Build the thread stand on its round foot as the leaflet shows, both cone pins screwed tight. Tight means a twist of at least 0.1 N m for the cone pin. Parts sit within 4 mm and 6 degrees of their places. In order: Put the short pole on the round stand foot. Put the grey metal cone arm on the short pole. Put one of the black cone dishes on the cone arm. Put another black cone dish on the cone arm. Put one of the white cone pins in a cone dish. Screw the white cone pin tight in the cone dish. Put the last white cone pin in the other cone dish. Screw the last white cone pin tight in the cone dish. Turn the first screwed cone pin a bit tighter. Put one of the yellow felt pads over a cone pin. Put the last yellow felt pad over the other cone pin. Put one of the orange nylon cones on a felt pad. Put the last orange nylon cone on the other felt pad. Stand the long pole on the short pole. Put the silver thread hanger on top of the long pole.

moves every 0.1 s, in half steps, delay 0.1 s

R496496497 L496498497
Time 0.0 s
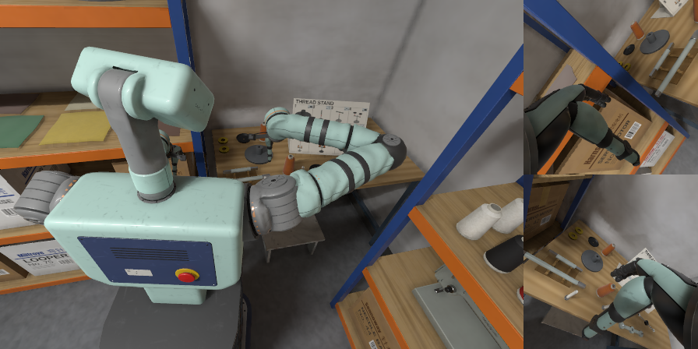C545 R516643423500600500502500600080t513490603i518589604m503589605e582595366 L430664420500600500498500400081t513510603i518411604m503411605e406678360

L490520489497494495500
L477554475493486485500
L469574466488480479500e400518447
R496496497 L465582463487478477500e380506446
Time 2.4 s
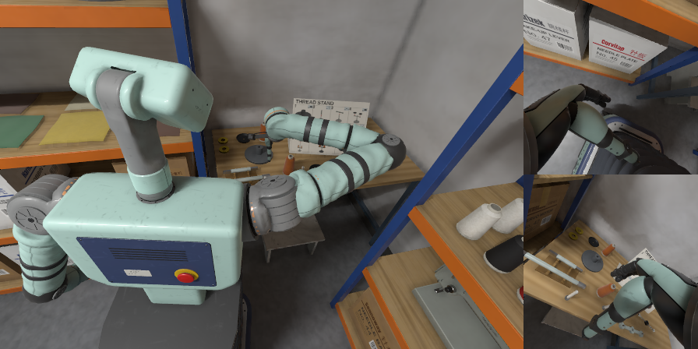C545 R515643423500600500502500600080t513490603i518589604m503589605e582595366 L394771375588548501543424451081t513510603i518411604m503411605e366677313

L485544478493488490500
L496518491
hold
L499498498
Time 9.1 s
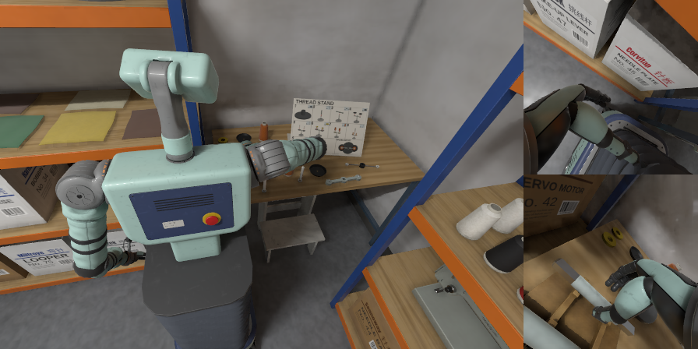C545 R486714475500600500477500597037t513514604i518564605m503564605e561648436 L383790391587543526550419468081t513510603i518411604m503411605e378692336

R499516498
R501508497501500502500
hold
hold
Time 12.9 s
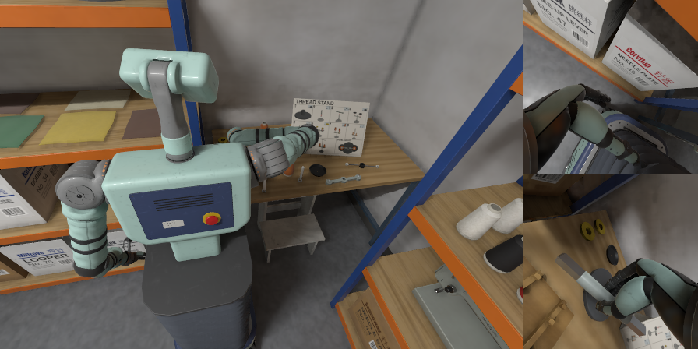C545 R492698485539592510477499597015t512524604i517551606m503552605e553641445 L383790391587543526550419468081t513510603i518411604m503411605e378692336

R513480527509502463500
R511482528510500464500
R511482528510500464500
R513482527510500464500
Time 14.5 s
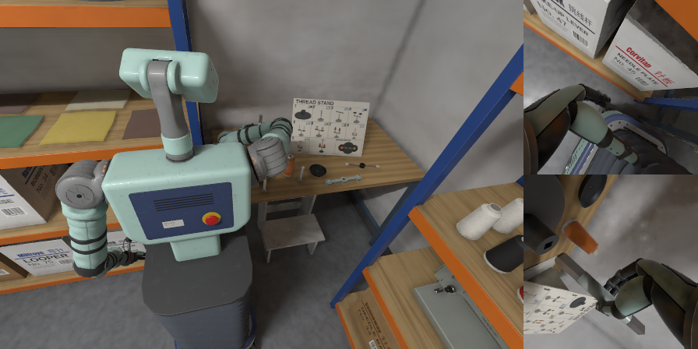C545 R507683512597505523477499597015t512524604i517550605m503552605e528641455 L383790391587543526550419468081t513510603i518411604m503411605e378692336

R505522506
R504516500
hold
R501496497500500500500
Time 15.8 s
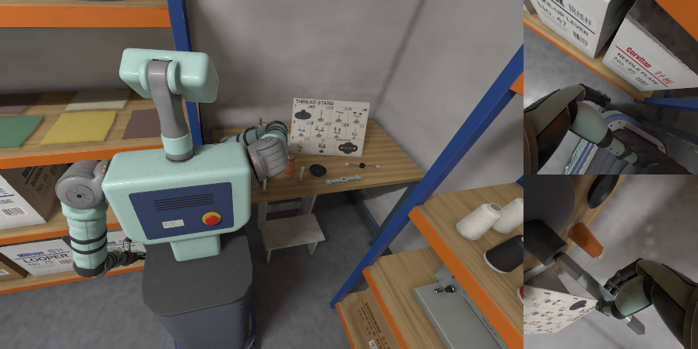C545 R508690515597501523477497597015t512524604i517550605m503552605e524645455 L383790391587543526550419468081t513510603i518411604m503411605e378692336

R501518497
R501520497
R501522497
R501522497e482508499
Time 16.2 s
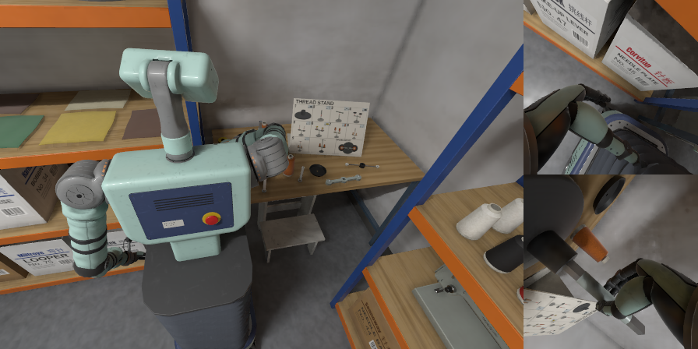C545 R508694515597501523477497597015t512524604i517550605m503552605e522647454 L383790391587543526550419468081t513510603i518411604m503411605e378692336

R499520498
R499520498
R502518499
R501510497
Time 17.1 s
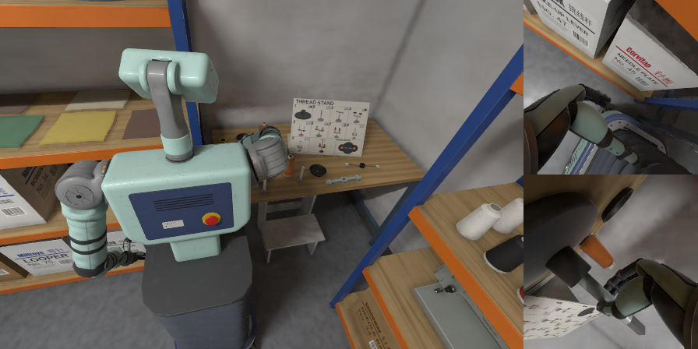C545 R508700515597501523477497597015t511524604i517550605m503552605e518651453 L383790391587543526550419468081t513510603i518411604m503411605e378692336

R502500499t500499500i500501500m500501500
R502496499t500499500i500502500m500502500
Rt500498500i499502500m500503500
R498494496t501498500i500503500m500503500
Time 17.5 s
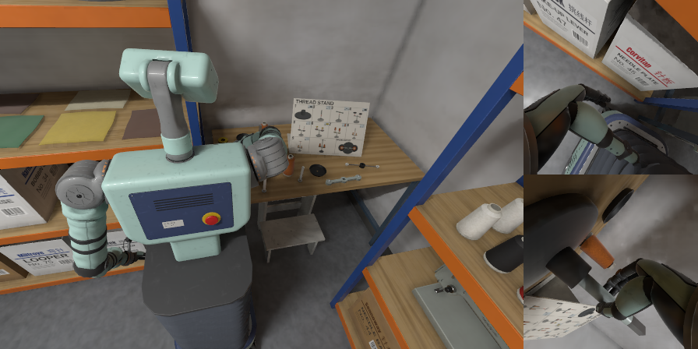C545 R508701515597501523477497597019t511522605i517553605m503554605e518650453 L383790391587543526550419468081t513510603i518411604m503411605e378692336

R476492491t501493500i500510500m500508500
R454490491501500502500t501499500i500504500m500502500
R450490506500500509500t501495500i500507500m501506500
R456490525498502519500t501491500i500510500m501510500
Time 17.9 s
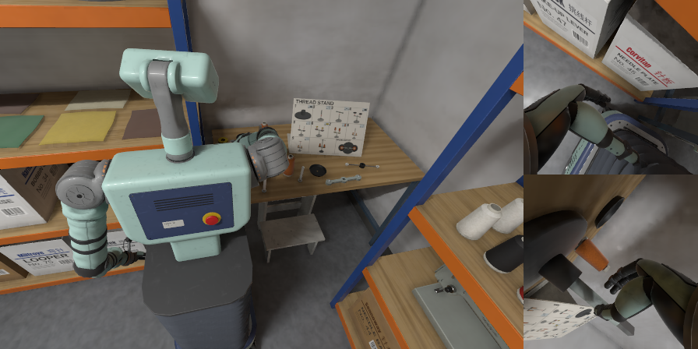C545 R501700514597503523477497597029t512518605i517559605m503559605e515651453 L383790391587543526550419468081t513510603i518411604m503411605e378692336

R472490539497502528500t501485500i501515500m500515500
R488492545496500535500t500483500i500517500m500517500
R496492548495500537500t500487500i500513500m500513500e493466514
R499490549496500535500e492468512
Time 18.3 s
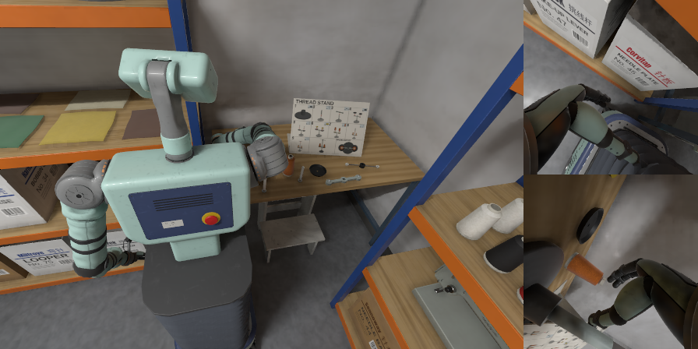C545 R495699523595524521480494598062t512502605i518577606m503576605e509648455 L383790391587543526550419468081t513510603i518411604m503411605e378692336

R498490547496500535500
R496492548495500537500
R494492549495500537500
R491492548495500537500
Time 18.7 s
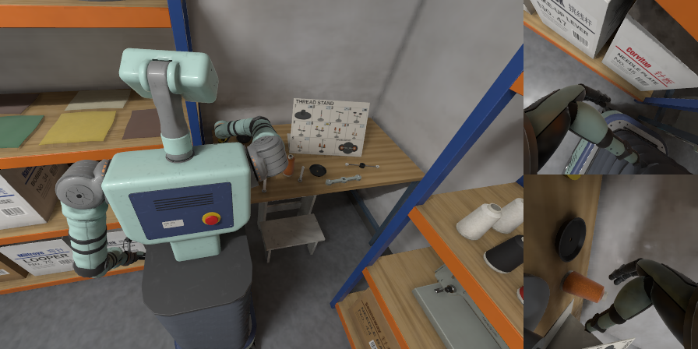C545 R494699535585549519483492598072t512497605i517581606m503581605e507642457 L383790391587543526550419468081t513510603i518411604m503411605e378692336

R488492545497500537500
R484492543497502537500
R475492536496500535500
R467494529496500535500
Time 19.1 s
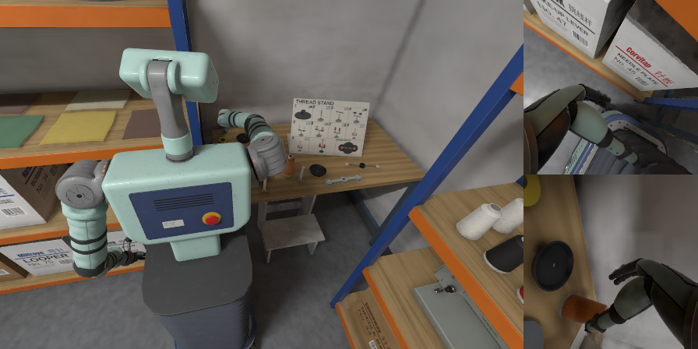C545 R490698545568571516487491599072t512497605i517581606m503581605e502640457 L383790391587543526550419468081t513510603i518411604m503411605e378692336

R463496515497500537500
R458500500497500537500
R461506487497502537500
R467510476495502537500
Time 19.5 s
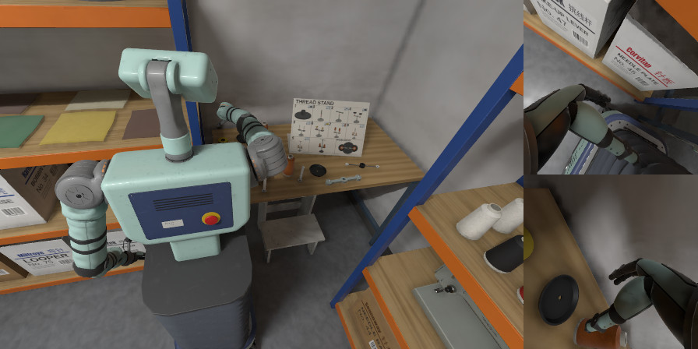C545 R480699548547587514490490599072t512497605i517581606m503581605e495639456 L383790391587543526550419468081t513510603i518411604m503411605e378692336

R472514469495502536500
R475514465495502536500e559496508
R478516462495500537500
R479516459495500537500
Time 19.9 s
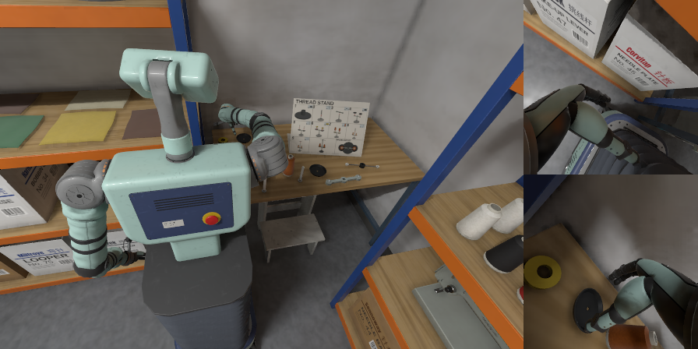C545 R473703541522597511494491599072t512497605i517581606m503581605e507638458 L383790391587543526550419468081t513510603i518411604m503411605e378692336

R481516460495502536500
R483518459495502536500
R482520457495502536500
R481520458495502536500
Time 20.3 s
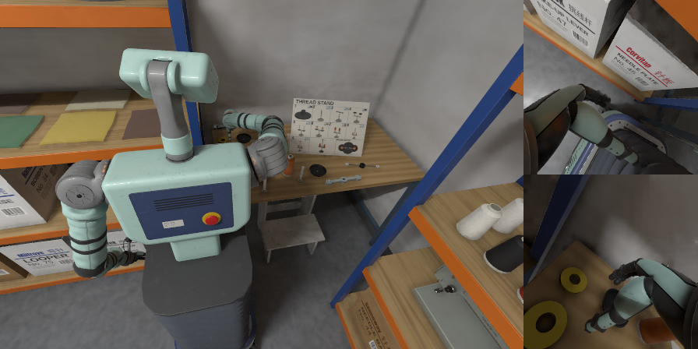C545 R467707533495600508497492600072t512497605i517581606m503581605e520641457 L383790391587543526550419468081t513510603i518411604m503411605e378692336

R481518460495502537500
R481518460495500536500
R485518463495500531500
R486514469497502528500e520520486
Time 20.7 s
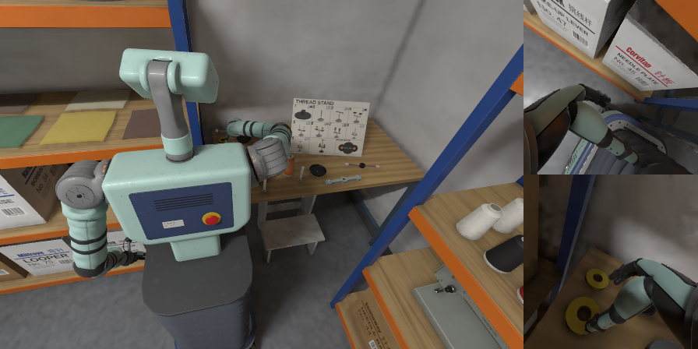C545 R462712525469595505500495600072t512497605i517581606m503581605e528646454 L383790391587543526550419468081t513510603i518411604m503411605e378692336

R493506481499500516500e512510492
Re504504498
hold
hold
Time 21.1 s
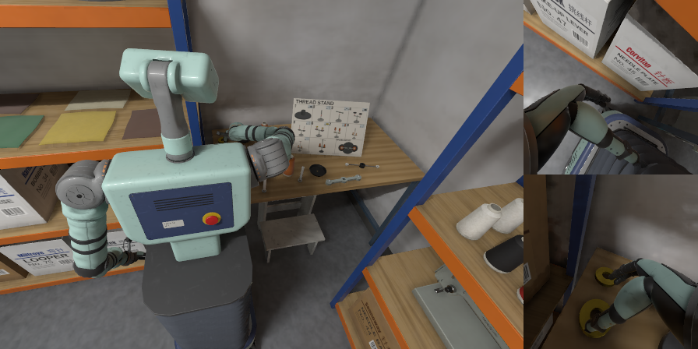C545 R460713521460591504501496600072t512497605i517581606m503581605e531649451 L383790391587543526550419468081t513510603i518411604m503411605e378692336

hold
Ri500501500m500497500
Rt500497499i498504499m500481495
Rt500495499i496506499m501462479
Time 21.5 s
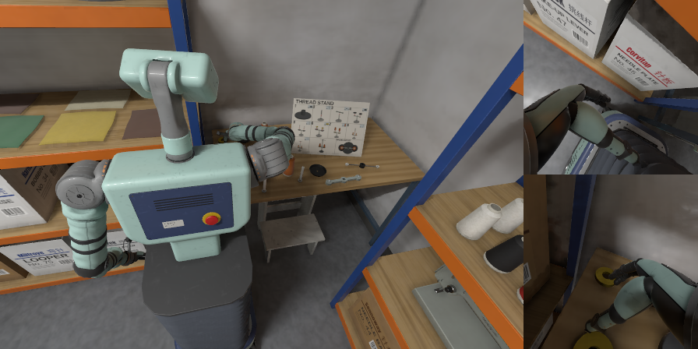C545 R460713521460591504501496600071t512497605i517582606m503579605e531649451 L383790391587543526550419468081t513510603i518411604m503411605e378692336

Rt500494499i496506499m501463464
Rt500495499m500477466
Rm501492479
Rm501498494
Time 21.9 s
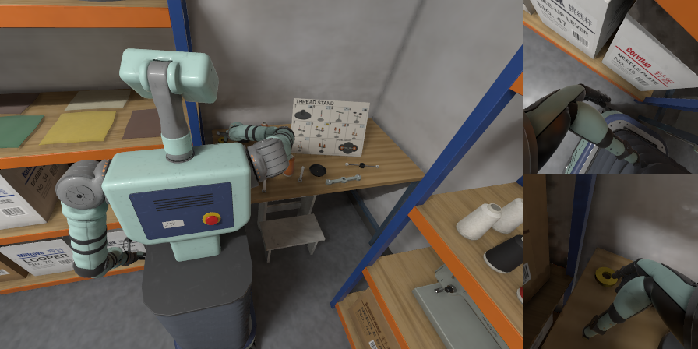C545 R460713521460592504501496600060t512490603i513587604m504538568e531649451 L383790391587543526550419468081t513510603i518411604m503411605e378692336

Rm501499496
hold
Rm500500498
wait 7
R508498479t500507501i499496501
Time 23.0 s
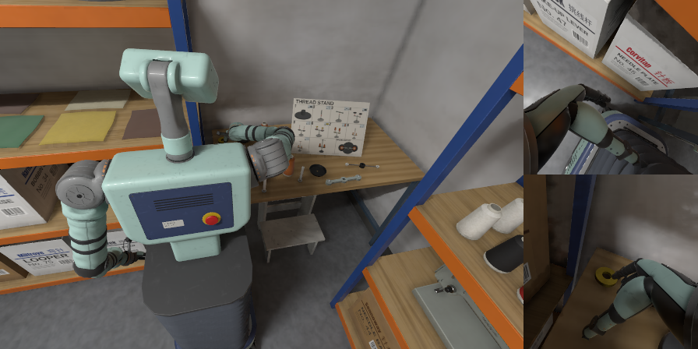C545 R460713521460592504501496600059t512490603i513587605m505537563e531649452 L383790391587543526550419468081t513510603i518411604m503411605e378692336

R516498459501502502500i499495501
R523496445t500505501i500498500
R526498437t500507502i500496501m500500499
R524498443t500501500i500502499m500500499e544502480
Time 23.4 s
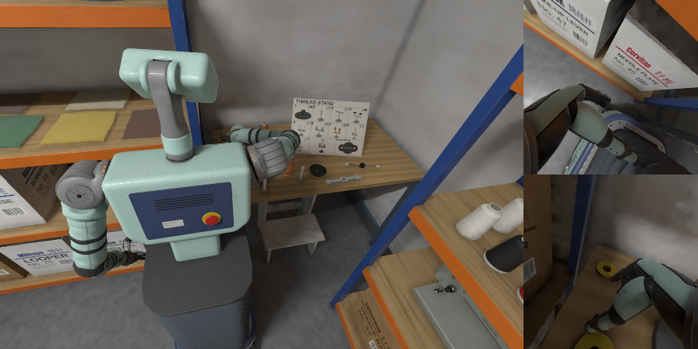C545 R463714514459591505502496600050t513496604i512580606m505537563e539651448 L383790391587543526550419468081t513510603i518411604m503411605e378692336

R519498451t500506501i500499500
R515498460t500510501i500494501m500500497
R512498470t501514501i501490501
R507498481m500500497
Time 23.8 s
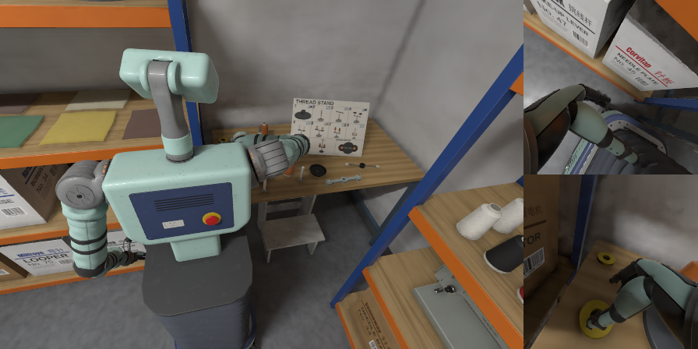C545 R467714503459591505502496600041t512502606i513575607m505537561e547652443 L383790391587543526550419468081t513510603i518411604m503411605e378692336

Rt500507500m500500497
Rt499486498i499517497m500500503
Rt499497499i499500497
Rt500499498i499501497m500500504
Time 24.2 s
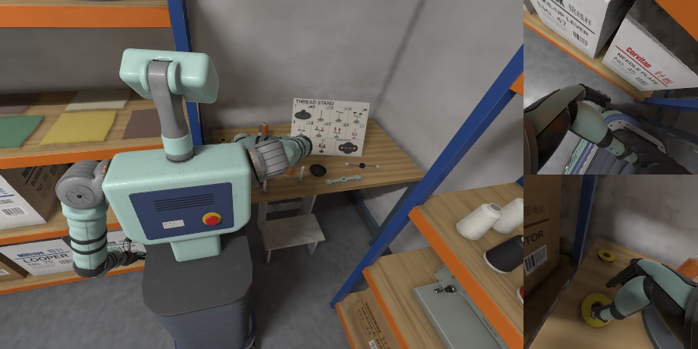C545 R468714501459591504502496600029t513510606i513568608m505537558e549652442 L383790391587543526550419468081t513510603i518411604m503411605e378692336

R501498497t500498499i500502498
R501500497t500490499i500513499
Ri500512500
R500500500t500493500
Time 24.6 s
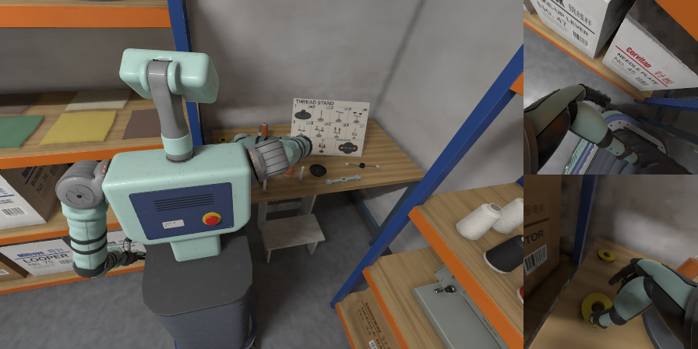C545 R468714501459591504502496600039t512504605i513574606m505537562e549652442 L383790391587543526550419468081t513510603i518411604m503411605e378692336

R500502500
R501502497
R501502497
hold
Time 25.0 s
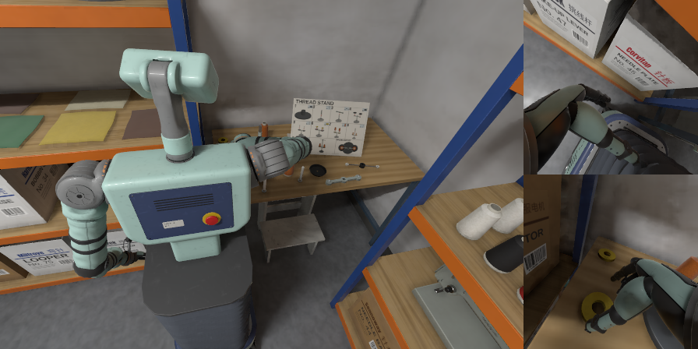C545 R468715501459591504502496600050t512497605i513581606m505537562e548653442 L383790391587543526550419468081t513510603i518411604m503411605e378692336

R501500497
R501502497
hold
R500500500499500498500
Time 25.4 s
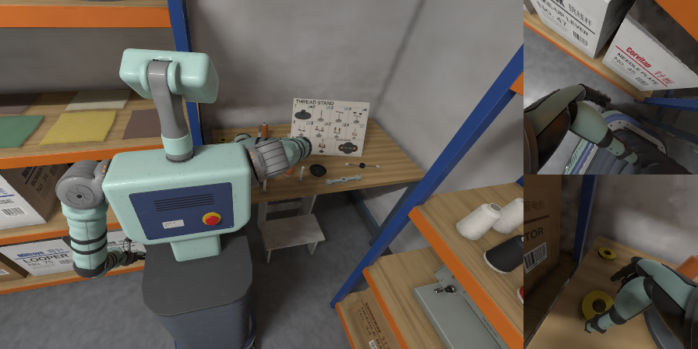C545 R468716501459591504502496600049t512497605i513581606m505537562e548654442 L383790391587543526550419468081t513510603i518411604m503411605e378692336

R500502500
R499502498
hold
R501500497
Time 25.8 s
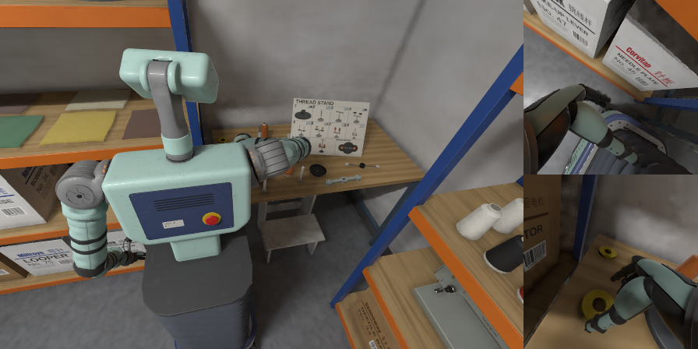C545 R468717501460592504502497600049t512497605i513581606m505537562e548654442 L383790391587543526550419468081t513510603i518411604m503411605e378692336

R501516497
R501532497
R502530499
R499518498
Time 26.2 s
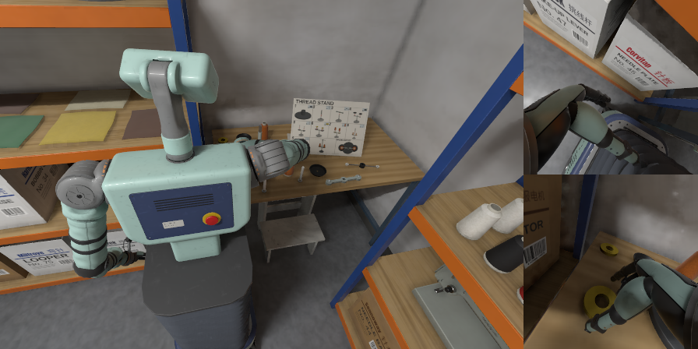C545 R468721501460592504502497600049t512497605i513581606m505537562e546656441 L383790391587543526550419468081t513510603i518411604m503411605e378692336

R499506498
hold
hold
Rt500501500
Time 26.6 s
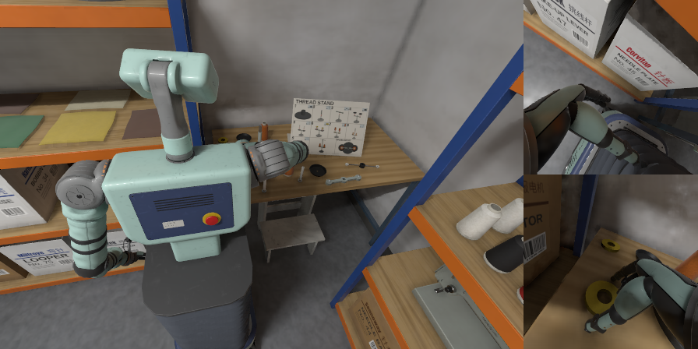C545 R468723501460592504501497600049t513497605i513581606m505537562e546658441 L383790391587543526550419468081t513510603i518411604m503411605e378692336

Rt500505500i500497500
hold
Ri500497499
Rt500506500i500497499
Ri500497500
Rt499506500i500494500
Rt499506500i500494500
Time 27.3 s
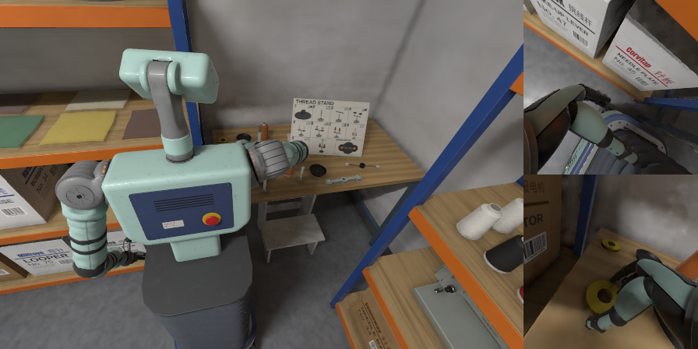C545 R468724501460592503501497600043t514500604i513576605m505537562e546658441 L383790391587543526550419468081t513510603i518411604m503411605e378692336

Rt499506500i500495500
Rt499506500i500495500
Rt499506500i500495500
Rt498504501i500497500
